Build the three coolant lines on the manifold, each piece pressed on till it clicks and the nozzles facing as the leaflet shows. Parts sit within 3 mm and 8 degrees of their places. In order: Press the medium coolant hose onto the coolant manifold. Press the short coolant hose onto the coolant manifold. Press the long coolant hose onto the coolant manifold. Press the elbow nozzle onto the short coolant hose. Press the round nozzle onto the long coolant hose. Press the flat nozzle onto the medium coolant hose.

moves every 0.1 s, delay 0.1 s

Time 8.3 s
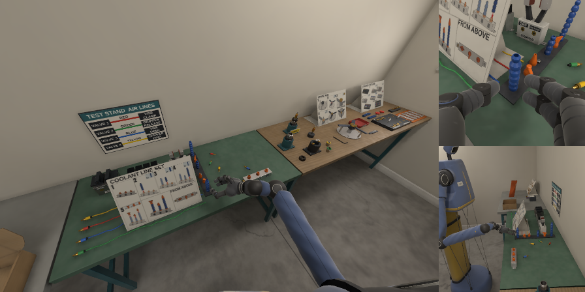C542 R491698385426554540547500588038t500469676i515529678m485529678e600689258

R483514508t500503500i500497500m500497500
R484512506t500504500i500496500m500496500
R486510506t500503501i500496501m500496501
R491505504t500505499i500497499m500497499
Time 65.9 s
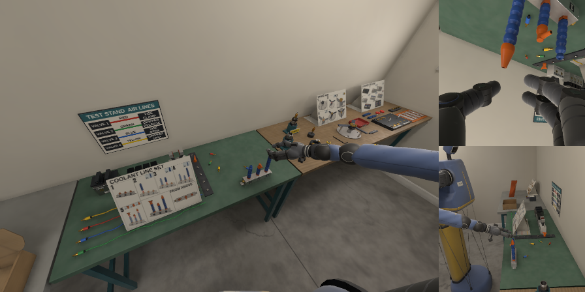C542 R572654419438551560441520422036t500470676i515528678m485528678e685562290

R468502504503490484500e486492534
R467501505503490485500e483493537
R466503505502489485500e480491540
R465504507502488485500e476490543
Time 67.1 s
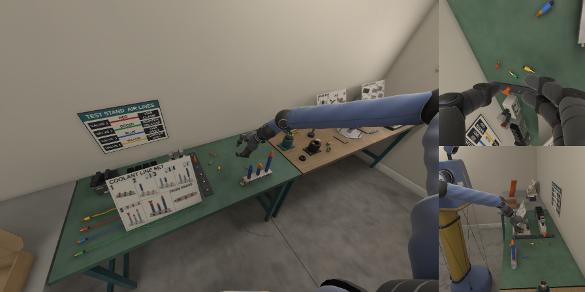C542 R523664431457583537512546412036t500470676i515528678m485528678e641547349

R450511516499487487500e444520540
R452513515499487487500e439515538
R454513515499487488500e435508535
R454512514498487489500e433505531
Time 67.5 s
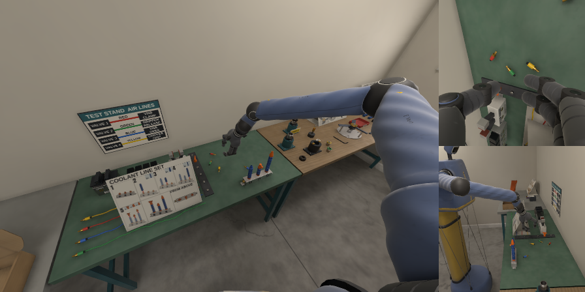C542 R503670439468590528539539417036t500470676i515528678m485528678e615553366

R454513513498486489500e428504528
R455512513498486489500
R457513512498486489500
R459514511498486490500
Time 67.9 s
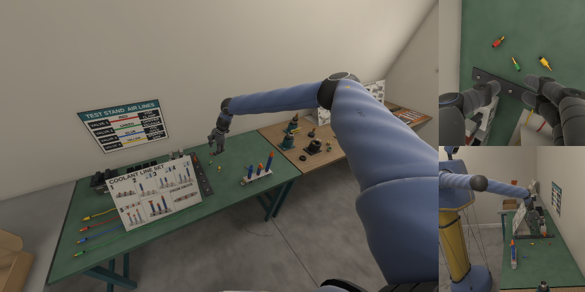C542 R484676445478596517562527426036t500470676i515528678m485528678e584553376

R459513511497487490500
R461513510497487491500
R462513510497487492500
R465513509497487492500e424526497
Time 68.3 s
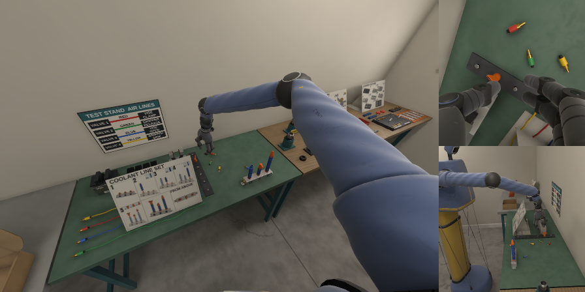C542 R467684450489599508579514440036t500470676i515528678m485528678e551556379

R469514507497489493500e430535492
R474517506497491494500e433539487
R478518505498492495500e433536483
R484520502499494497500
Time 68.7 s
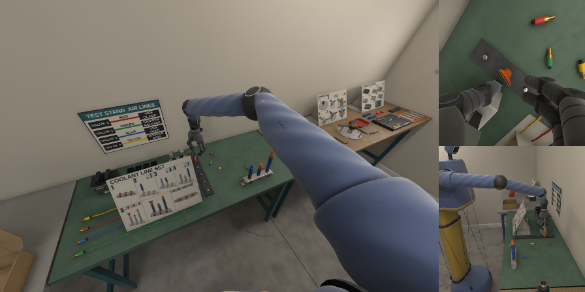C542 R455690453498600501588502453036t500470676i515528678m485528678e523569375

R491519501500497498500
R498513498
R500503498
hold
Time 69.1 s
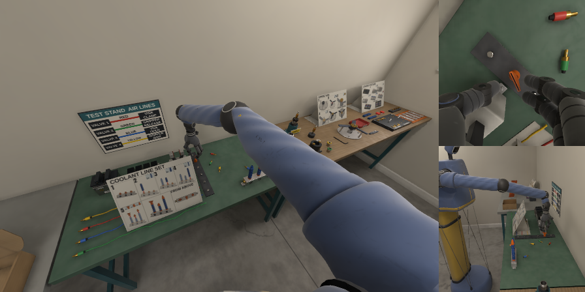C542 R452698454500600499590499457036t500470676i515528678m485528678e515576372

R501499498501500500500
hold
hold
hold
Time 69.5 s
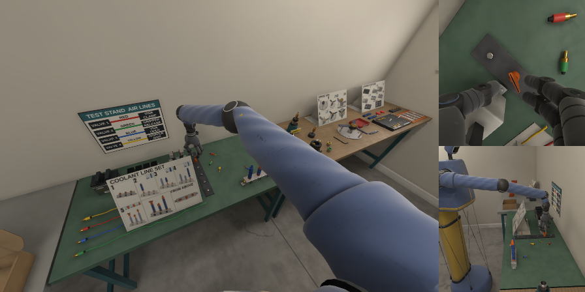C542 R451698454500600500590500457036t500470676i515528678m485528678e515575372

hold
R500499497
R501499496
hold
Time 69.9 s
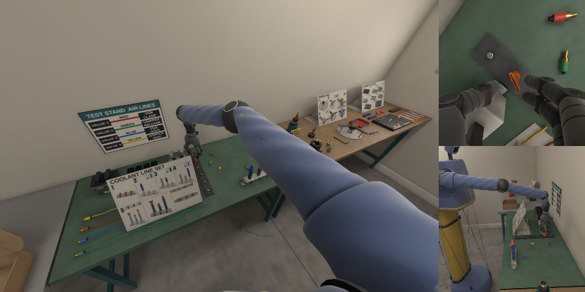C542 R452699454500600500590500457036t500470676i515528678m485528678e516575372

hold
hold
R501509497
R502518497
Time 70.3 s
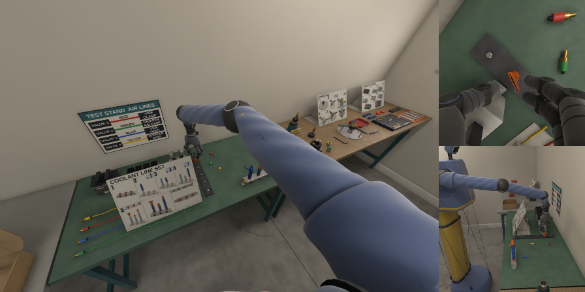C542 R452700454500600500590500457036t500470676i515528678m485528678e516576372

R502520497500501500500
R502518497t500504500i500495500m500496500
R501517497m500495500
R500514498t500504500i500495500
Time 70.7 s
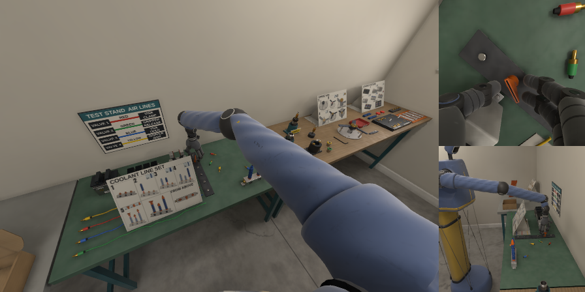C542 R453709454500600499590500456030t500473676i515525678m485525678e513583370

R500508497t500501500i500499500m500499500
R500501497t500504499i500496499m500497499
Rt500501500i500498500m500499500
Rt500504499i500496499m500497499
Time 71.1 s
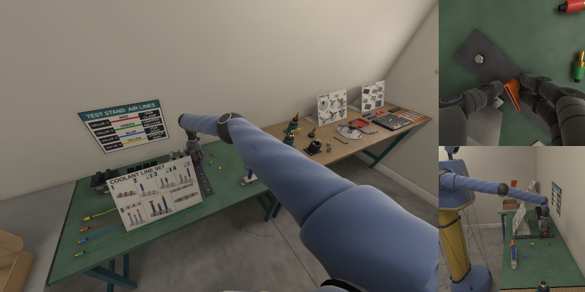C542 R452712454500600500590500456024t500476676i515522678m485523678e511585369

Rt500503501i500496501m500496501
Rt500503501i500496501
Rt500503501i500496501m500496501
Rt500505500i500494500m500495500
Rt500505500i500493500m500494500
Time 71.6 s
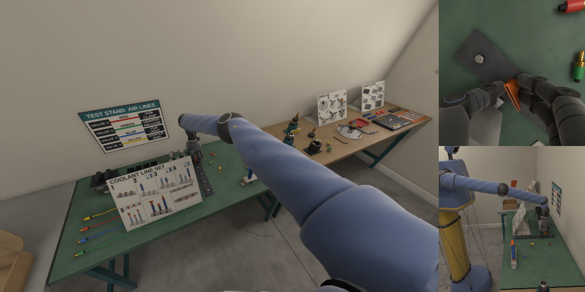C542 R452712454500600500590500456015t500480677i515517679m485518678e511585369

Rt500501500i500493500m500494500
Rt500503498i500497498m500497498
Rt500506497i500496497m500496498
Rt500507497m500498498
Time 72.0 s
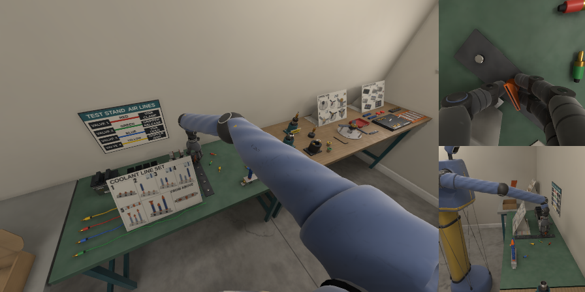C542 R452712454500600500590500456011t500480677i515513679m485515678e511585369

Rt500508498i500495498m500497499
Rt500507498i500496499m500496499
hold
hold
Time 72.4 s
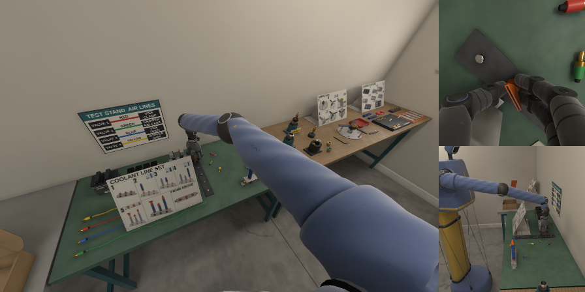C542 R452712454500600500590500456010t500482677i515514678m485515678e511585369

hold
R501499496
hold
hold
R501486497
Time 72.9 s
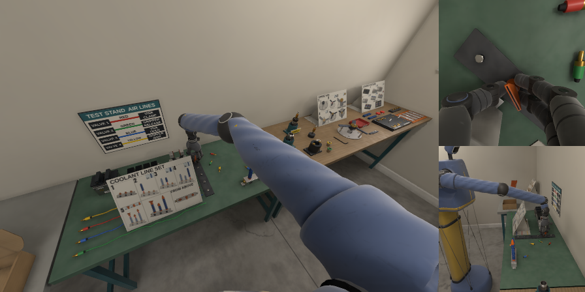C542 R452712454500600500590500456010t500482677i515513678m485515678e512585369

R502473497
R507468495500502499500
R513470491499504499500i500497499m500495498
R525471486499508498500
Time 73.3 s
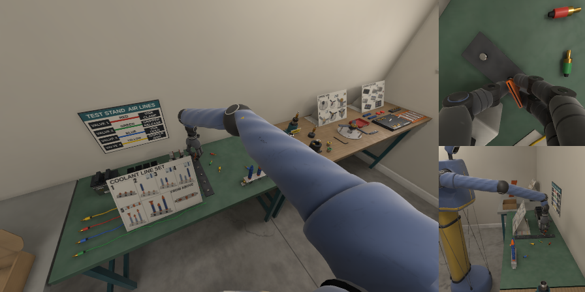C542 R454701452501600500589499455006t500484676i515512678m485514678e523574374

R535473481500512497500t500506498i500496499m500494498
R540475478500514496500
R541475477499514496500t500507497i500495498m500493497
R540475477499515497500t500508497i500494498m500492497e540474504
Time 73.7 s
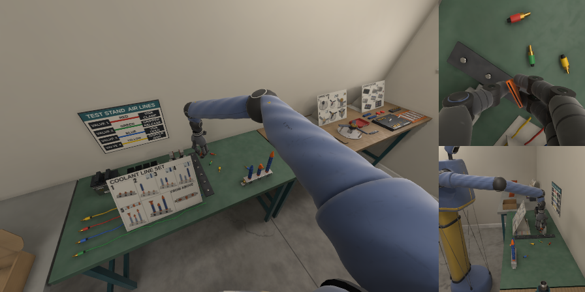C542 R470689445505600501580497439006t500484676i515512678m485514678e547564379

R541476477500515497500
R541476477500515497500t500509496i500493497m500491496e539473500
R542477477500516498500e539473497
R543478477501516499500e545478495
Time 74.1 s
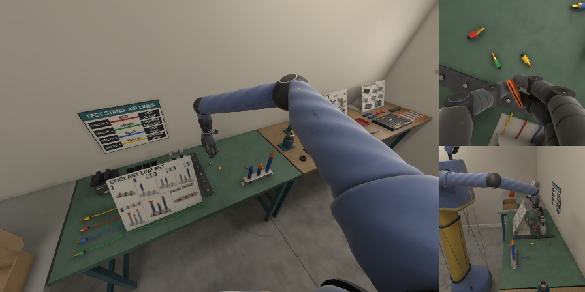C542 R488679435509600502564496423005t500485676i515511678m485514678e568550378

R544480476502516500500e551490493
R544481477502517501500e555493490
R545485476501518502500e555497487
R545484478500518503500e555495484
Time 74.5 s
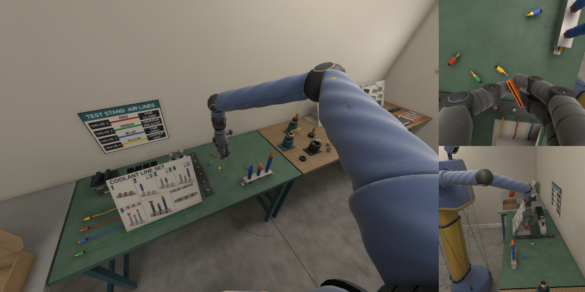C542 R508671425508600505542501409005t500485675i515511678m485514678e593545374

R545484478499518503500e556498481
R545485478498518503500e549490480
R546486479498518503500e545483478
R545486480497518503500e546490476
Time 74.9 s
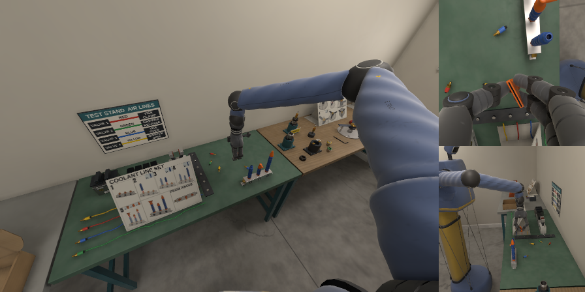C542 R528665416503600503516503401005t500485675i515511678m485514678e616539364

R542489480497517503500
R532496485497513502500
R521504490498508501500
R509504496
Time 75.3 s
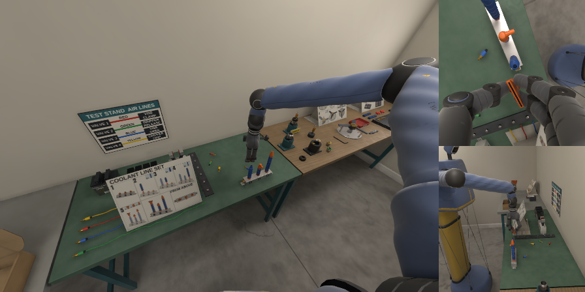C542 R544662409499600500493500400005t500485675i515511678m485514678e632540356

R501501498499501499500
hold
hold
hold
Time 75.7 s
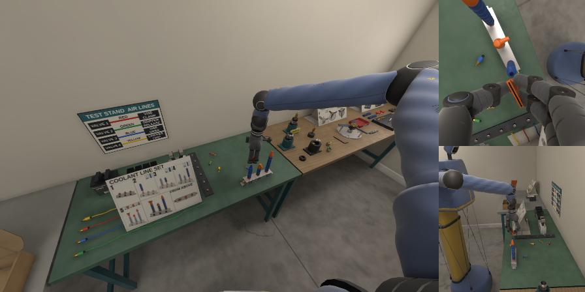C542 R546663409499600499491499400005t500485675i515511678m485514678e632540355

hold
R499498500
hold
R497498500
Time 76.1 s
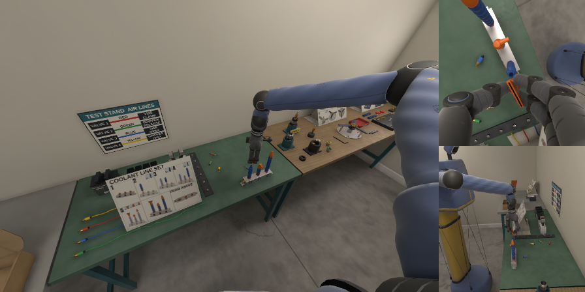C542 R546663409499600499491499400005t500485675i515511678m485514678e632540356

hold
hold
hold
R501505499498501497500
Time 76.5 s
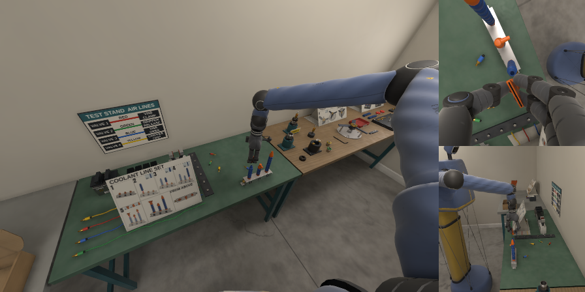C542 R545663409499600499491499400005t500485675i515511678m485514678e632540356

R502511500496501494500
R502513500496501493500
R501512500497501494500
R501511499498501496500t500508497m500490496
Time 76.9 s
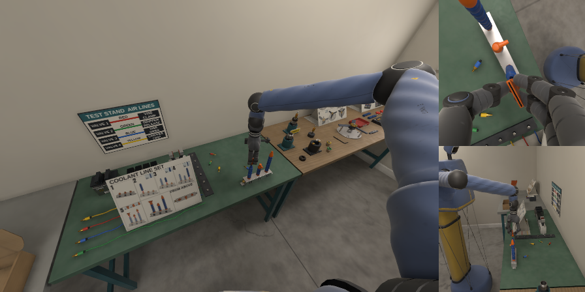C542 R547668409507600494489494401005t500485675i515511678m485514678e624542361

R500511499
R500510498e496507503
R500509498e497505502
R499510499e497506502
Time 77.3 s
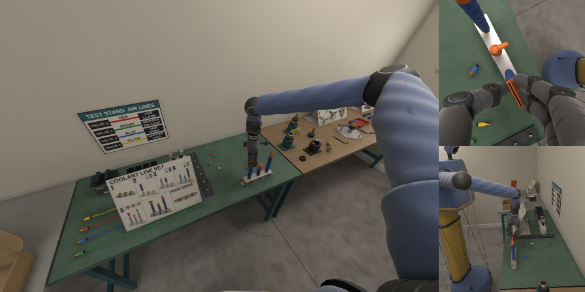C542 R547674409509599492489493401005t500485676i515511678m485514678e622544362

R499512499
R499510499t500509497i500492497m500492497
hold
R499506498
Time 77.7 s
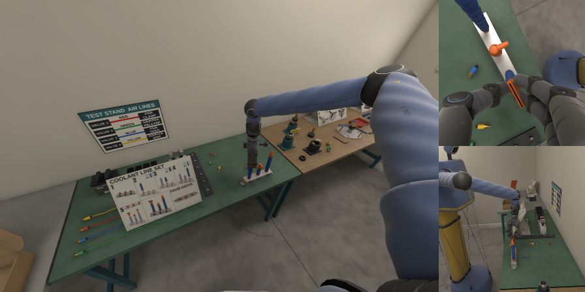C542 R547675410509599492489493401005t500486675i515512678m485514678e621545363

hold
R499505498
R499501498
R498497498
R498497498
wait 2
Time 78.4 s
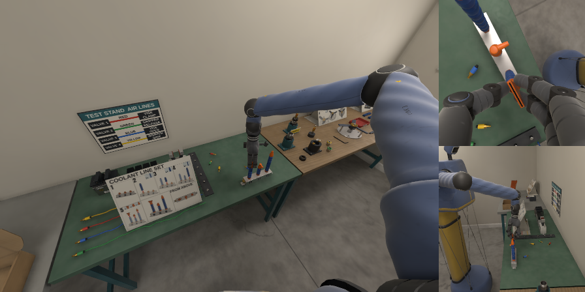C542 R547674409509599492489493401005t500486675i515512678m485514678e621544362

Rt500504498i500496498m500496498
Rt500501500i500501500m500501500
Rt500499500i500502500m500502500
Rt500498500i500503500m500503500
Rt500496500i500504500m500504500
Rt500491500i500512500m500509500
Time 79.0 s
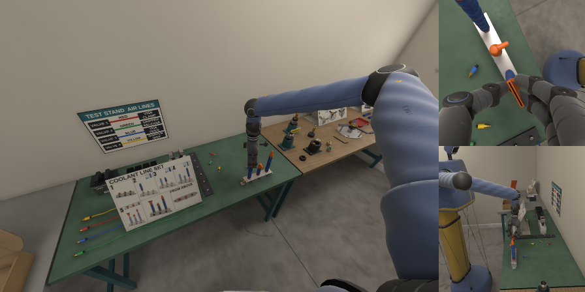C542 R547674409509599492489493401009t500483676i515514678m485516678e622544362

Rt500488500i500513500m500509500
Rt500493500i500509500
hold
hold
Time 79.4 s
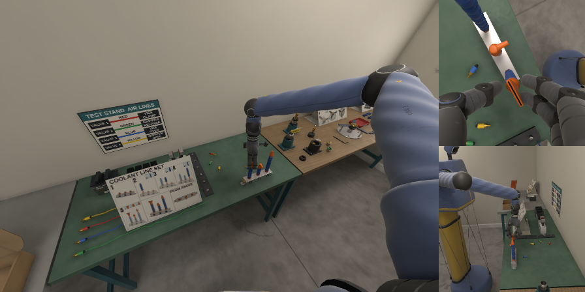C542 R547674409509599492489493401031t500473676i515526678m485526678e622544362

hold
hold
R499487499t500491500i500509500m500509500
R499476499t500485500i500515500m500515500
R499472498i500513500e501479497
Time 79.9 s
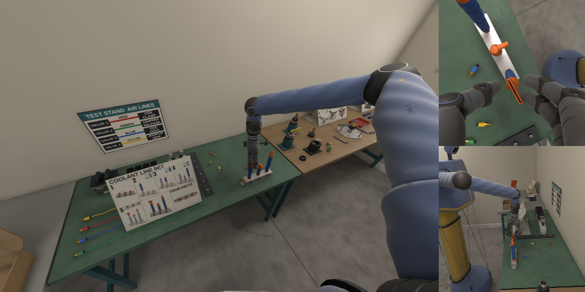C542 R547669409509599493489494401045t500465676i515533678m485533678e623542361

R499473497e498471497
R500471496501500501500e503475494
R502470492501500502500t500500501
R506467483504500503500
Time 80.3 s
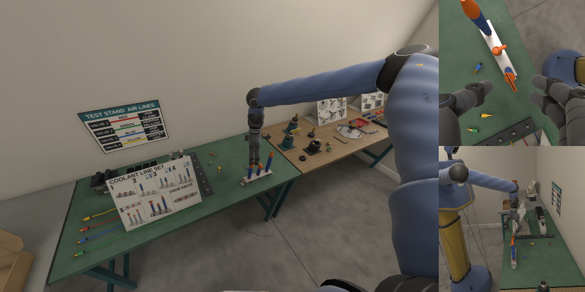C542 R548658408508600494489495401060t500458676i515540678m485541678e626531358

R511465475506500504500
R513465468506500504500
R513466465506500504500e541489465
R512467466506500505500
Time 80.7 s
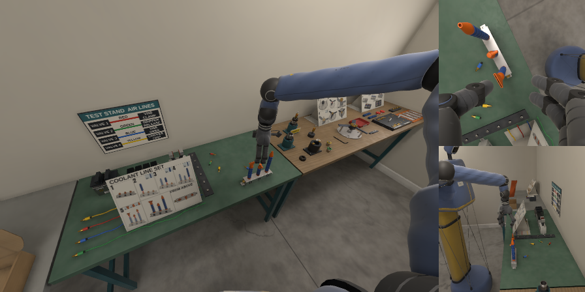C542 R553643395501600505489505401060t500458677i515541678m485541678e643525344

R511469469505500505500
R509475475503500504500
R506482482502500503500
R502490491
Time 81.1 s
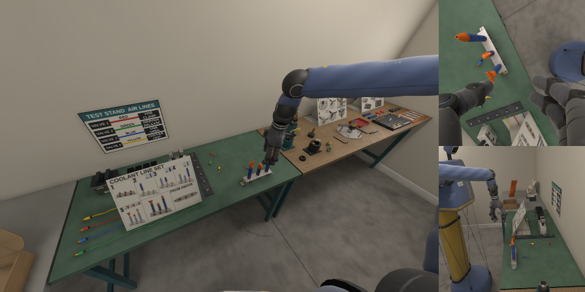C542 R558632385495599512489511401060t500458677i515541678m485541678e657524330

hold
hold
hold
R500498498
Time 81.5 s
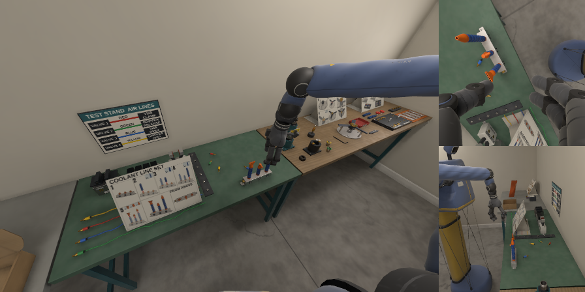C542 R558632384495599511489511401060t500458677i515541678m485541678e657524329

hold
hold
hold
hold
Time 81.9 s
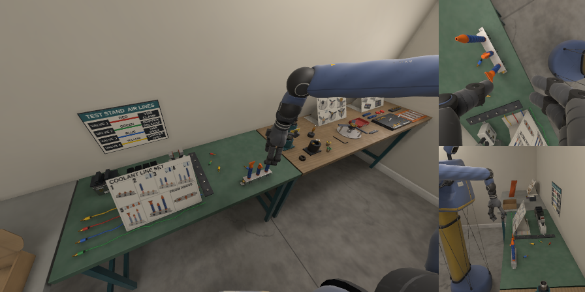C542 R558631384495599511489511401060t500458677i515541678m485541678e657524330

hold
hold
hold
hold
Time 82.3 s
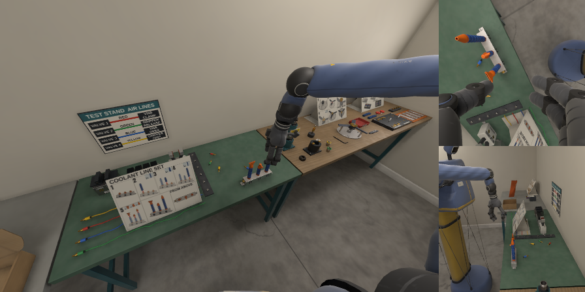C542 R558631384495599511489511401060t500458677i515541678m485541678e657524329

hold
hold
hold
hold
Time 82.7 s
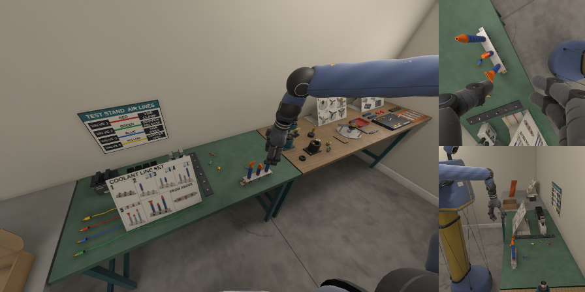C542 R558631384495599511489511401060t500458677i515541678m485541678e657524329

done
